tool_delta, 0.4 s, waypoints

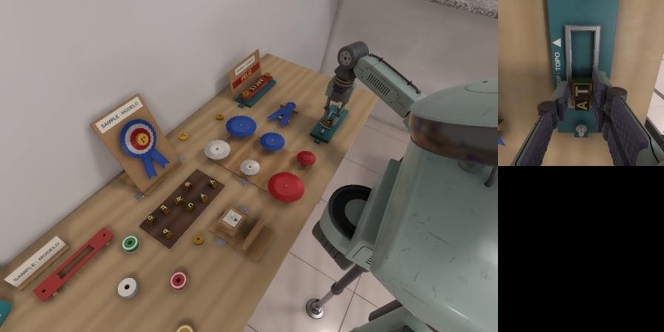R 338 676 790, 0 100 0, 84 0 -55, 27. Base. Camera 1586, 3 78 63, 100 -4 0

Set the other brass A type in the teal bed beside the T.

R452484460500500501500
